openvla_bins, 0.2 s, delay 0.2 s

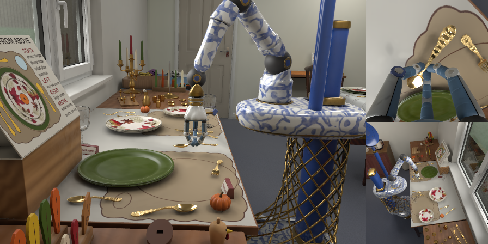R 47 81 1287, -2 99 17, -3 17 -99, 3, tips 0 -14 147, 6 4 145, -6 4 146. Base. Camera 457, 2 -97 -25

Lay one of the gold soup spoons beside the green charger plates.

128 134 129 128 128 128 0 128 128 128 128 128 128 128 128 128 128 128 128
